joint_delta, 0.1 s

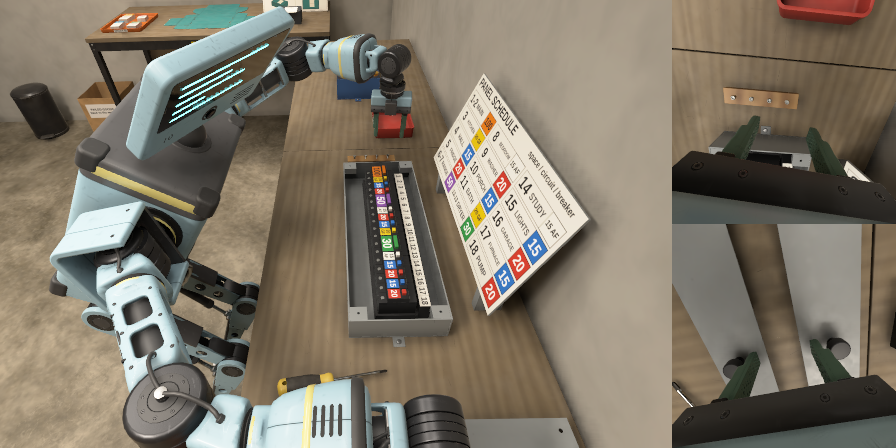R joints 135 63 -99 62 94 -93 -1, 559 -572 888, 0 0 -100, 0 -100 0, 70. L joints 147 40 -105 74 107 -96 114, 607 308 975, 0 1 -100, 99 -14 0, 65. Torso joints 310. Base. Camera 459 -726 1565, -1 73 -68, 100 -1 -2

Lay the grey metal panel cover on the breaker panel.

R500496501492503495496526 B500500500
